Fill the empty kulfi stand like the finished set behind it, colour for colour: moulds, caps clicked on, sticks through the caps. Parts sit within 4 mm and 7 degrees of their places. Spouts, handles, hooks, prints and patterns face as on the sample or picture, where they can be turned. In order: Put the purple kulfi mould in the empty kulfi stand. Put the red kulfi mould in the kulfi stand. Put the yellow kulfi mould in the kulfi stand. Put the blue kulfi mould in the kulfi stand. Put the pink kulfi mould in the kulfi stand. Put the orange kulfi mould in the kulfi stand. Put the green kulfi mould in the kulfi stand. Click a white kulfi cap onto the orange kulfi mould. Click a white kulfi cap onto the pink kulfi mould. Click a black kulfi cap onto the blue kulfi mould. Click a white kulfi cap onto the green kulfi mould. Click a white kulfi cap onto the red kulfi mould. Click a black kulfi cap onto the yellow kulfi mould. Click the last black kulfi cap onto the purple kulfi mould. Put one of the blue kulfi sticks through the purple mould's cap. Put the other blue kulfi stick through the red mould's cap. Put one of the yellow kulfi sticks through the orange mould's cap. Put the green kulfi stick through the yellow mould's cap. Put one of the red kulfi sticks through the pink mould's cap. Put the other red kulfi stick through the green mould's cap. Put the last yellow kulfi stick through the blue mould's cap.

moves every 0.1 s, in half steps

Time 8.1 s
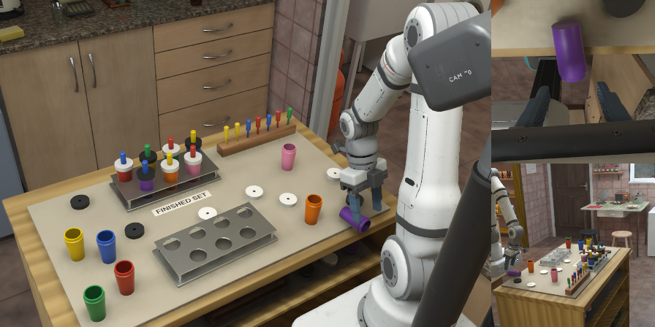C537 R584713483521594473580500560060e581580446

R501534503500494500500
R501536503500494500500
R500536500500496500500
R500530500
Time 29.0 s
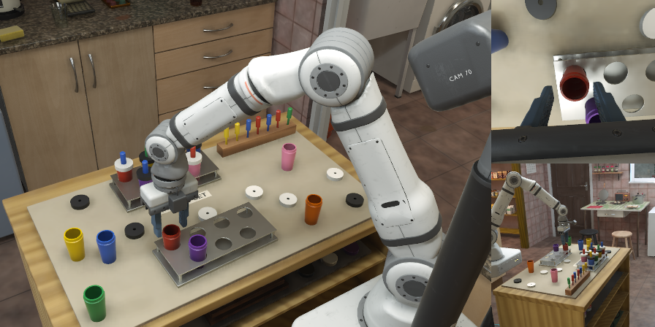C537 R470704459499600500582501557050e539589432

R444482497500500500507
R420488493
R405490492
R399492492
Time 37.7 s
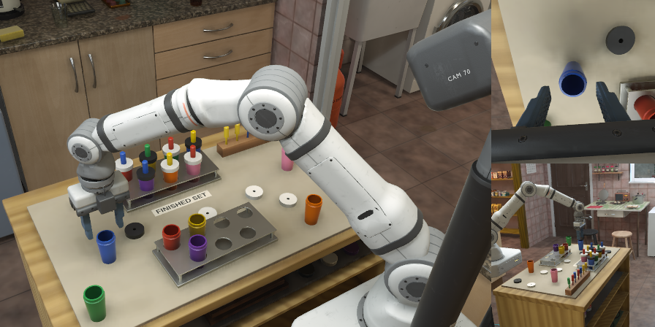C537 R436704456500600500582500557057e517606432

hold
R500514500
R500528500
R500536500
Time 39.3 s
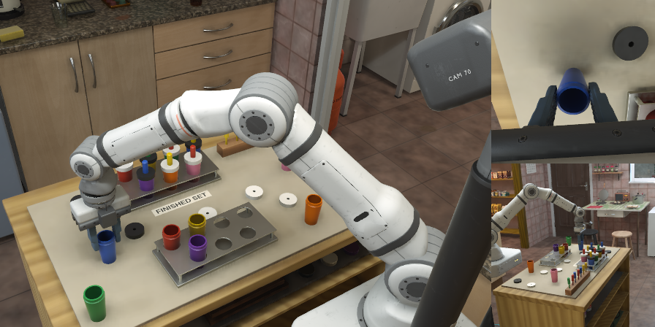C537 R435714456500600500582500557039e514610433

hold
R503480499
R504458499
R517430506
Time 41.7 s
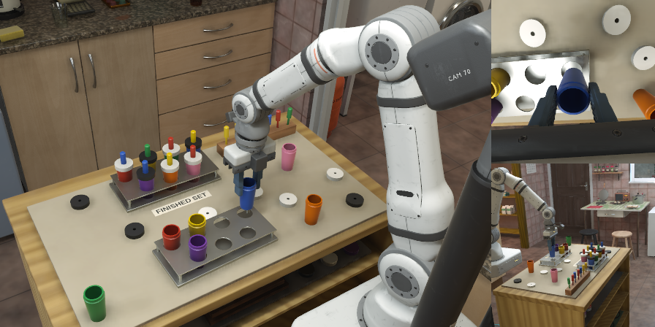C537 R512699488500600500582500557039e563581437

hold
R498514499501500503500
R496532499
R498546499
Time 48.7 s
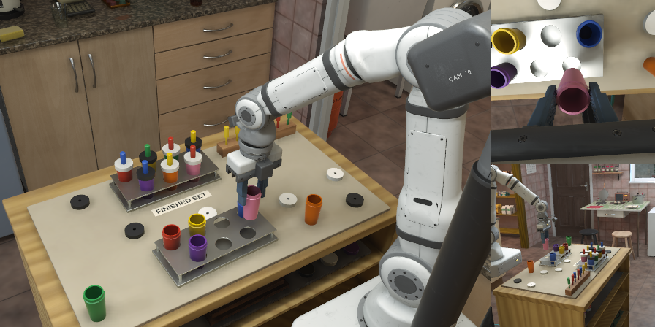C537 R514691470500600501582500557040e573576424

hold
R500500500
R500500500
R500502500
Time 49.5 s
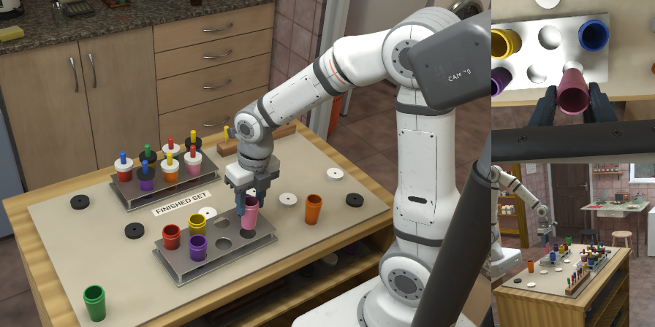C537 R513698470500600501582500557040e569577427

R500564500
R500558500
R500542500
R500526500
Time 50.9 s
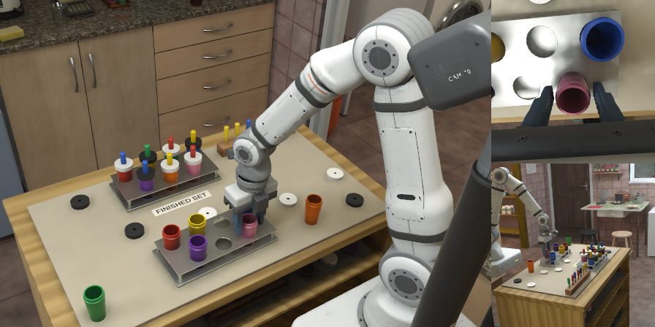C537 R513712470500600502582498557050e560581433

R500464500
R504460501
R511466504
R532474518
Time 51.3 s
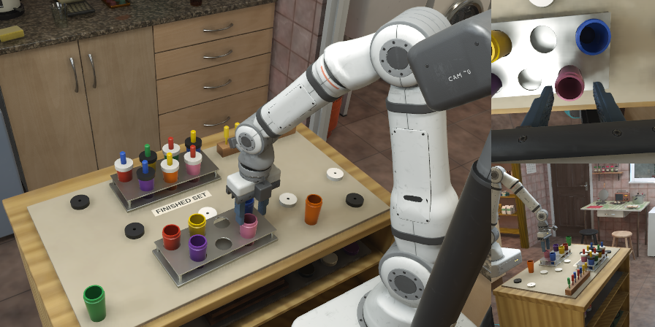C537 R515704471500600502582499557050e565579430

R556480532500500500507
R578484542498500499500
R589488548
R595492550498500499500
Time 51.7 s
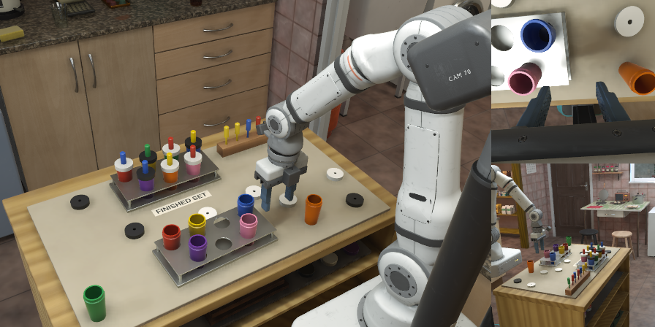C537 R532701480500600501582500557057e573577428

R595496550
R591500549
R582506546
R559514531
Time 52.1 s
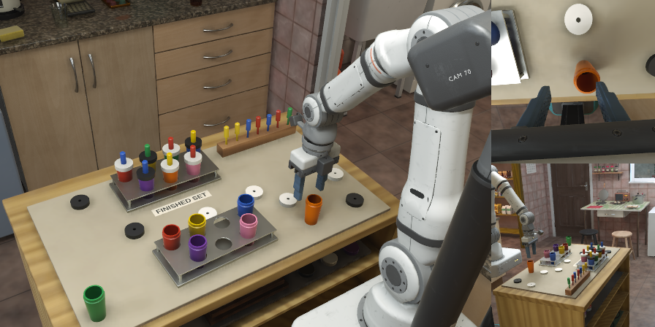C537 R548701489499600500582501557057e578576430

R534520518
R514514509
hold
R500500500
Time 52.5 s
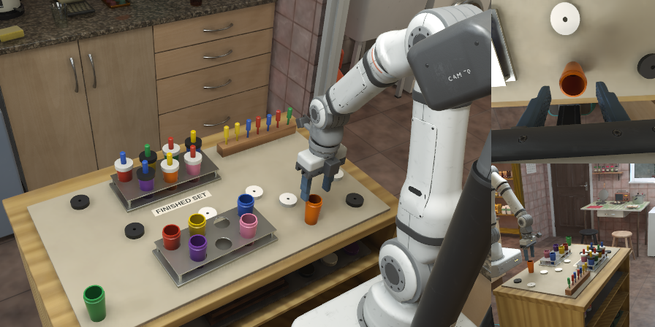C537 R553704491500600500582500557057e578577433

hold
R500502500
R500514500
R502528501
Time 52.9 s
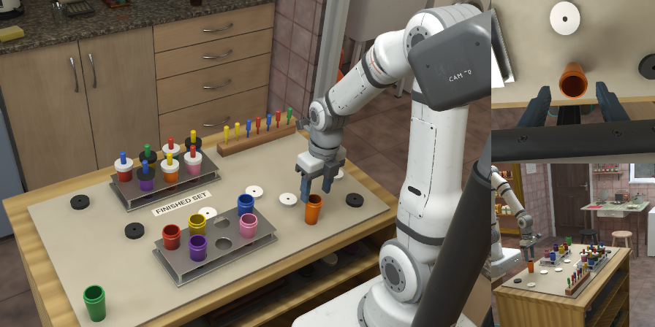C537 R553706491500600501582500557057e578577433

R502536501
R500536500
R500528500
R500520500500500500493
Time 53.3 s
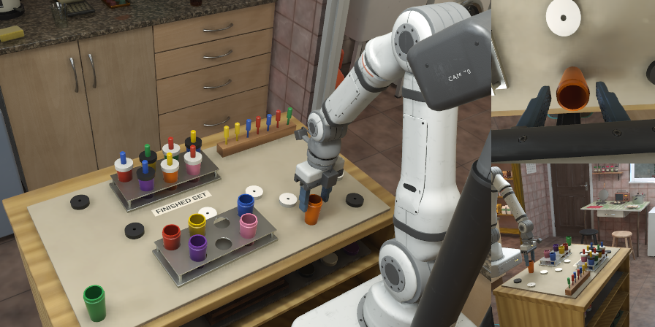C537 R553713491500600501582500557057e575579439

R500510500
R501504498
R500502500500500500493
hold
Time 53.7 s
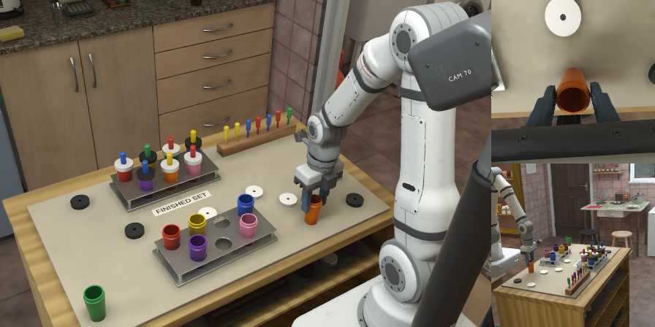C537 R553714491500600500582500557043e575579441

R500500500500500500493
hold
hold
R500500500500500500493
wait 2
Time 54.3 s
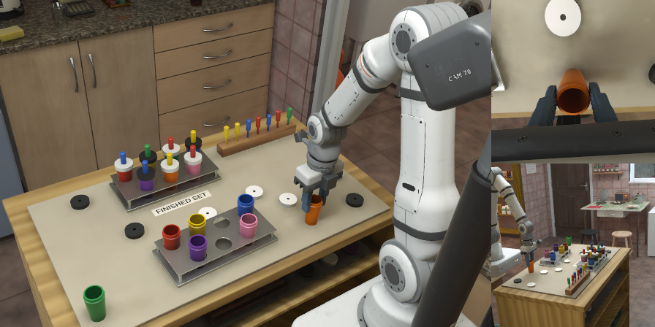C537 R553714491500600500582500557040e575579441

R498480499
R495456496
R483436488
R467426480
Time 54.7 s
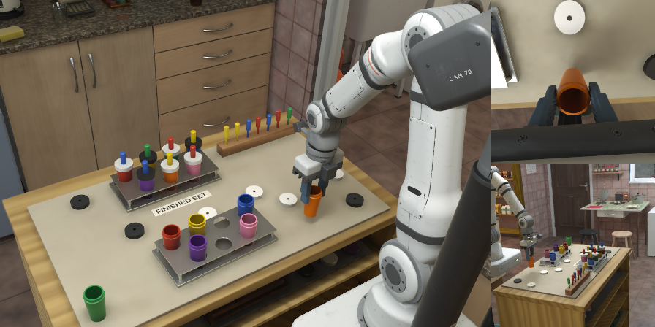C537 R551706490500600501582500557040e577577434

R444430468
R425440455
R414452449
R408462447497500501500
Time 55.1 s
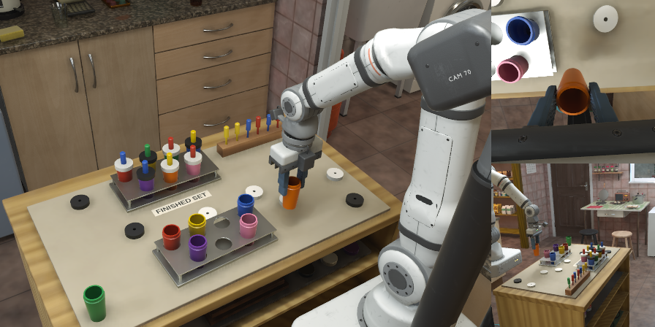C537 R537693482501600501582499557040e580575423

R407468446
R405474445
R403480443
R403488445
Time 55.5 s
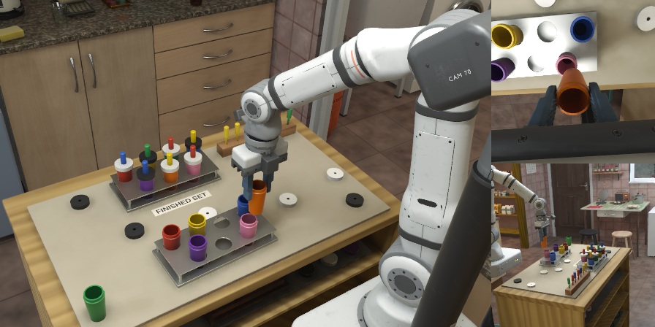C537 R514686469501600501582499557040e576576422

R412502450
R424516456
R449528471
R473530486
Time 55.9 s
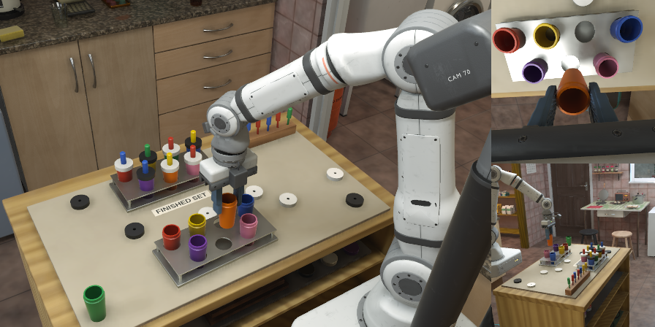C537 R500690461501600500582499557040e568577424

R491520495
R498508499499500502500
hold
hold
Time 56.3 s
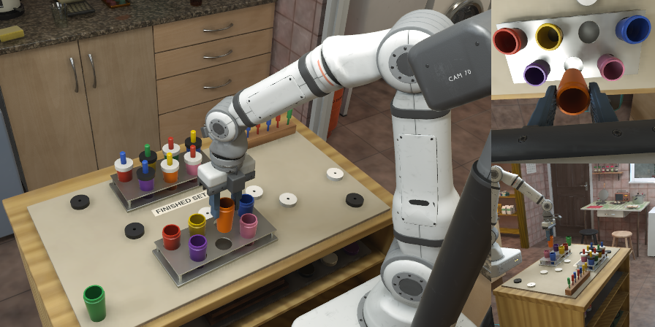C537 R500692461500600500582500557040e566578425

R500514500
R499534502
R499552504502500501500
R499562504
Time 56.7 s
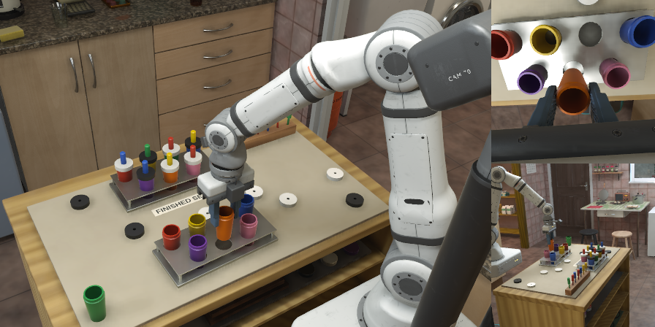C537 R500700461500600501582500557040e562579427

R500564500502500501500
R500558500
R500544500
R500526500
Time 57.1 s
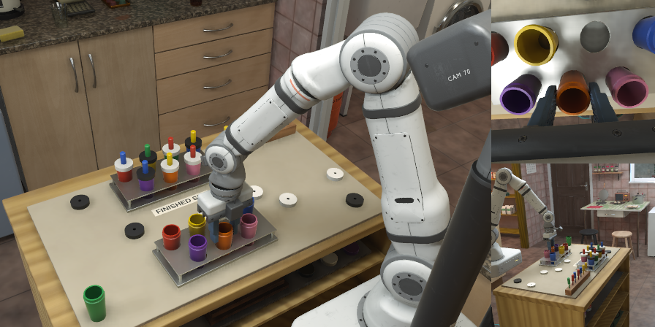C537 R500711461500600501582500557040e554582431

R500512500
R500506500500500500511
hold
hold
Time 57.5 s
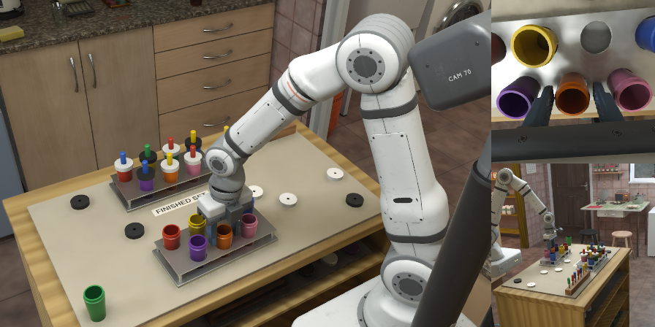C537 R499712461500600501582500557051e553582431

hold
hold
hold
R500480500
R501458498
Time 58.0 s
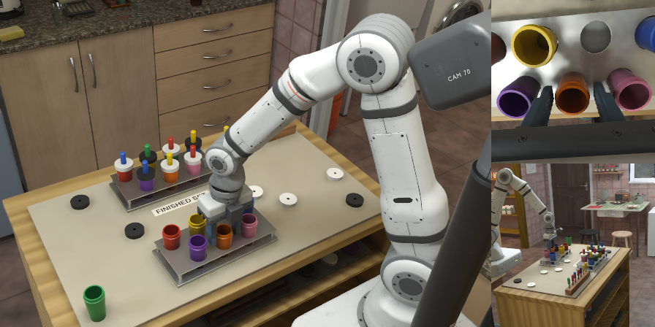C537 R499711461500600501582500557051e554582431

R496444494
R483442488
R461452472
R439464455500500500507
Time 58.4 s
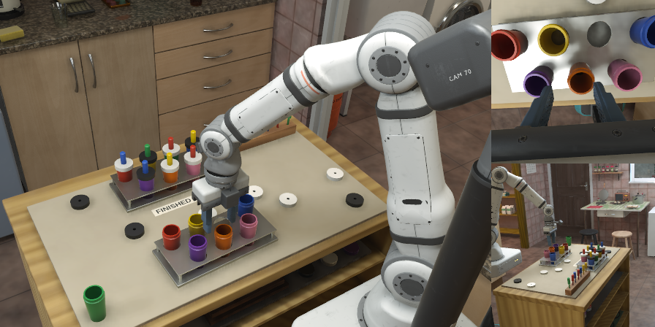C537 R496700458500600501582500557051e559580426

R421480442
R412494437498500499500
R409504434
R409510434
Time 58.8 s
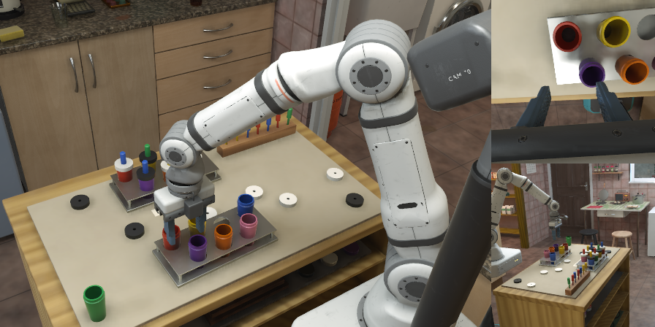C537 R478697446500600501583499556058e549583424

R409512434
R409514434497500501500
R409516434
R411518435
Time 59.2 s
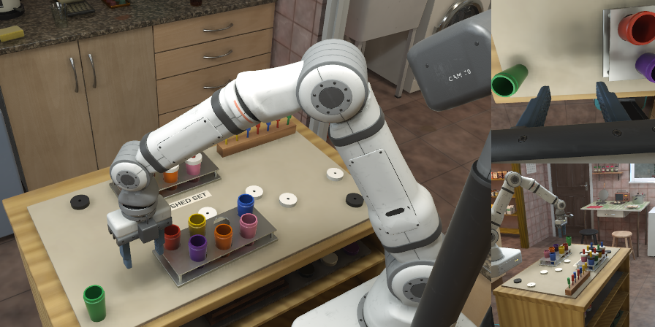C537 R458700432500600501583499556058e535590420

R412516435
R417514439
R436510454
R459508471
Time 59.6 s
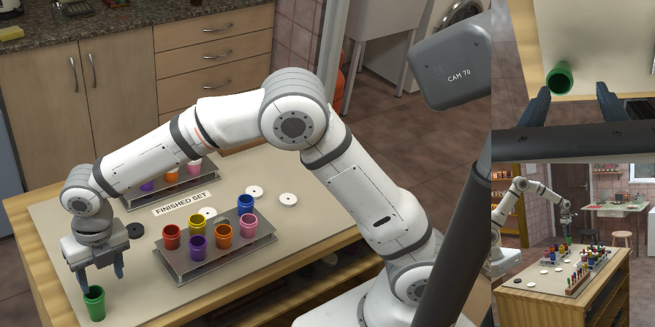C537 R441704419501600501583499556058e522599415

R481504487
hold
hold
R500500500
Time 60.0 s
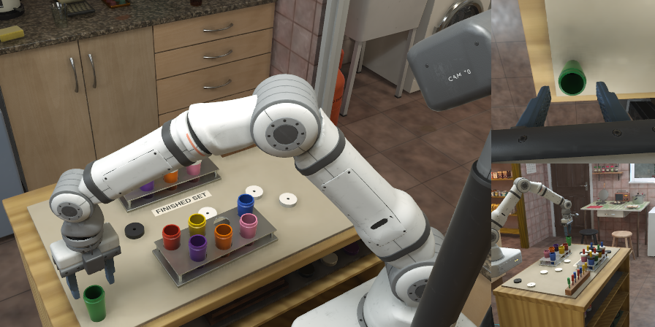C537 R438704418500600500583500556058e520600415

R500502500
R497514501
R497526503
R497534503
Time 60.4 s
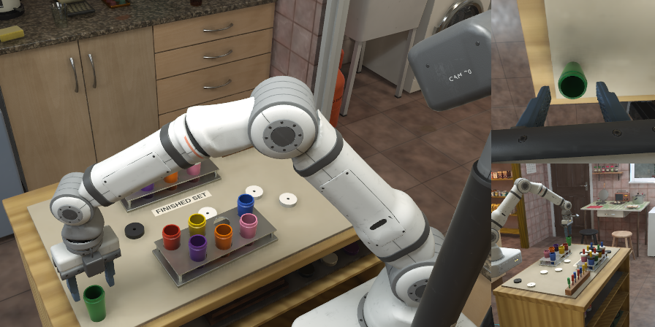C537 R438707418500600500583500556058e519602415

R499536502
R500528500
R500520500500500500493
R501512498
